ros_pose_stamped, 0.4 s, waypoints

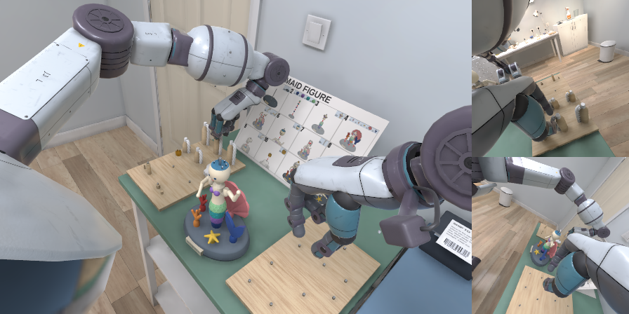R 517 -59 273, 0 0 -100, 19 98 0, 7, tips 21 39 153, 24 78 155, 9 54 93. L 767 424 102, -1 21 -98, 100 2 0, 5, tips 22 -39 152, 24 -75 154, 9 -54 92. Camera 239 -167 609, 57 56 -60, 74 -67 8
right_pose: {position: {x: 0.5173, y: -0.0594, z: 0.2729}, orientation: {x: 0.093, y: 0.996, z: -0.001, w: 0.002}}
right_gripper: {position: 0.0066}
right_thumb: {thumb_x: 0.0211, thumb_y: 0.0387, thumb_z: 0.1532}
right_index: {index_x: 0.0237, index_y: 0.0775, index_z: 0.1548}
right_middle: {middle_x: 0.0088, middle_y: 0.0540, middle_z: 0.0929}
left_pose: {position: {x: 0.7667, y: 0.4239, z: 0.1015}, orientation: {x: -0.696, y: -0.710, z: -0.074, w: 0.078}}
left_gripper: {position: 0.0053}
left_thumb: {thumb_x: 0.0217, thumb_y: -0.0391, thumb_z: 0.1523}
left_index: {index_x: 0.0238, index_y: -0.0754, index_z: 0.1539}
left_middle: {middle_x: 0.0086, middle_y: -0.0542, middle_z: 0.0915}

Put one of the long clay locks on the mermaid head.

right_pose: {position: {x: 0.5174, y: -0.0599, z: 0.2729}, orientation: {x: 0.093, y: 0.996, z: -0.001, w: 0.002}}
right_gripper: {position: 0.0063}
right_thumb: {thumb_x: 0.0217, thumb_y: 0.0385, thumb_z: 0.1529}
right_index: {index_x: 0.0236, index_y: 0.0779, index_z: 0.1549}
right_middle: {middle_x: 0.0087, middle_y: 0.0543, middle_z: 0.0914}
left_pose: {position: {x: 0.7666, y: 0.4239, z: 0.0987}, orientation: {x: -0.694, y: -0.713, z: -0.072, w: 0.078}}
left_gripper: {position: 0.0090}
left_thumb: {thumb_x: 0.0215, thumb_y: -0.0384, thumb_z: 0.1525}
left_index: {index_x: 0.0231, index_y: -0.0784, index_z: 0.1546}
left_middle: {middle_x: 0.0088, middle_y: -0.0543, middle_z: 0.0929}
